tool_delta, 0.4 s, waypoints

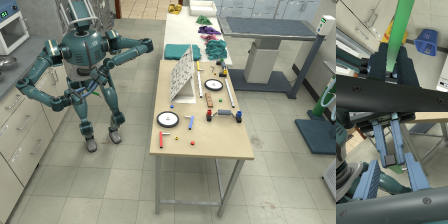R -482 881 1188, 53 13 84, 80 27 -54, 38. L -466 893 1217, -56 64 -52, 80 26 -54, 15. Base. Camera 1882, 2 66 75, 100 -4 0

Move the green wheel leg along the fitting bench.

R501499505500500500462 L500500500500500500485 B500500500
